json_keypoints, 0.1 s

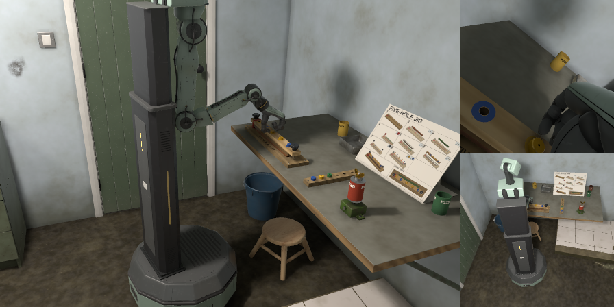R 475 -102 71, 3 -2 -100, 98 -19 3, 18, tips 22 30 128, 23 83 130, 8 52 89, -13 48 79. Base. Camera -721 -1588 854, 48 76 -43, 85 -53 2
{"arm": {"points": [471.9, -99.8, 190.5, 456.7, -98.2, 70.0, 494.1, -105.4, 71.2], "thumb": [21.9, 30.2, 128.3], "index": [22.8, 82.5, 130.2], "middle": [8.2, 52.4, 89.5], "ring": [-13.4, 48.2, 79.4]}, "base": [0.0, 0.0, 0.000]}

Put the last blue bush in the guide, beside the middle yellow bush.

{"arm": {"points": [471.9, -99.8, 204.0, 456.6, -98.2, 83.4, 494.3, -105.4, 84.6], "thumb": [22.0, 30.5, 128.6], "index": [22.8, 82.6, 130.2], "middle": [8.2, 52.4, 89.6], "ring": [-13.4, 48.2, 79.6]}}
